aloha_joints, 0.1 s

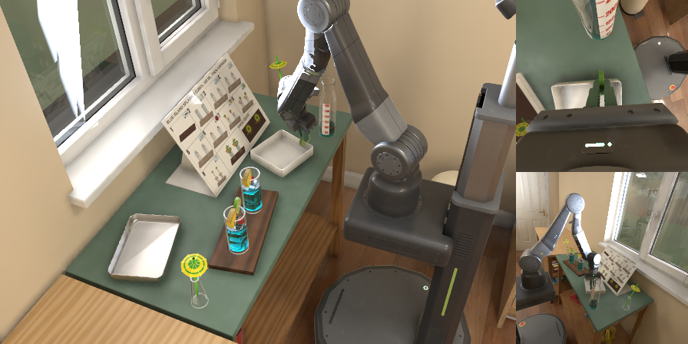R joints 13 41 113 -31 32 -55, 407 -198 62, -9 -26 -96, -94 35 0, 7. Torso joints 469. Base. Camera -104 1158 1220, 34 -66 -67, -91 -41 -6
[0.221, 0.715, 1.967, -0.538, 0.561, -0.967, 0.07, 0.469, 0.000, 0.000, 0.000]

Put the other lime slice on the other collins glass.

[0.213, 0.670, 1.957, -0.495, 0.612, -1.010, 0.04, 0.469, 0.000, 0.000, 0.000]
